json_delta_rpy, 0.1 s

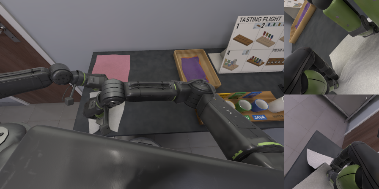R 204 225 67, 2 0 -100, -19 98 -1, 0, tips 16 50 120, 16 61 125, 4 56 124, -13 54 122, -27 55 109. L 364 264 37, 27 6 -96, -27 96 -2, 0, tips 13 -40 125, 19 -53 126, 3 -50 126, -13 -47 121, -27 -49 109. Base. Head 10 60. Camera 87 15 538, 49 8 -87, 17 -98 0

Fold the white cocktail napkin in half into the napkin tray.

{"left": {"position": {"x": 0.0, "y": 0.3, "z": 1.6}, "rotation": {"roll": 0.2, "pitch": 0.0, "yaw": -0.9}}}
